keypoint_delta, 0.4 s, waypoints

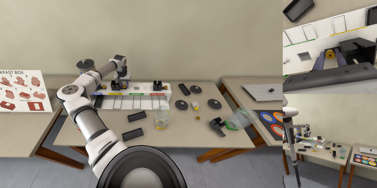R -130 583 592, 0 100 1, -100 0 2, 34. Base. Head 1 49. Camera 734, 0 75 66, 100 0 0

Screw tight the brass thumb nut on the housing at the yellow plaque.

R500501500478499544520500456
